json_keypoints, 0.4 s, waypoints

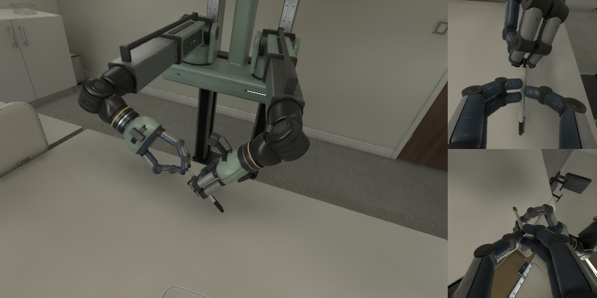R 705 85 145, -1 86 -50, -55 42 72, 0, tips 0 -7 145, 12 8 147, -12 3 145. L 701 122 110, 0 -71 -71, -100 0 0, 1, tips 0 11 130, 12 -8 131, -12 -8 131. Camera 1103 271 502, -81 -19 -56, -31 94 13
{"right": {"points": [705.7, -18.6, 205.1, 710.2, 80.9, 137.4, 699.2, 89.2, 151.8], "thumb": [0.0, -7.4, 145.2], "index": [11.5, 8.3, 146.9], "middle": [-11.5, 2.7, 145.0]}, "left": {"points": [700.9, 206.7, 194.5, 690.0, 121.8, 109.7, 711.5, 121.8, 109.6], "thumb": [0.0, 10.9, 129.6], "index": [11.5, -7.7, 131.2], "middle": [-11.5, -7.6, 131.2]}}

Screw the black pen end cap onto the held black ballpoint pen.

{"right": {"points": [705.7, -17.3, 206.6, 710.0, 81.3, 137.6, 699.0, 89.8, 152.0], "thumb": [0.0, -3.2, 143.4], "index": [11.5, 2.5, 144.6], "middle": [-11.5, 2.0, 144.6]}, "left": {"points": [700.7, 206.7, 194.6, 690.6, 121.8, 109.8, 710.6, 121.8, 109.8], "thumb": [0.0, -4.1, 117.6], "index": [11.5, 3.3, 125.0], "middle": [-11.5, 3.4, 125.2]}}
